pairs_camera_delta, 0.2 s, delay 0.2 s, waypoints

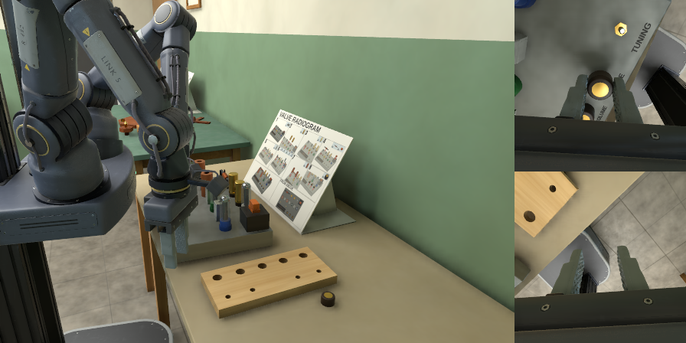R -144 146 671, -1 93 36, -24 34 -91, 38. L -202 109 987, -1 94 35, -81 20 -55, 28. Base. Camera 538, 1 -94 -35

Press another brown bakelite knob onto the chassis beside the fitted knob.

R: position x=+0 y=+0 z=+1 rotation rx=-0.2 ry=-0.3 rz=-0.2 | L: position x=+1 y=+1 z=+2 rotation rx=+0.2 ry=+0.4 rz=+0.2 grip=-8 | base forward=+0 left=+0 turn_left=+0.0
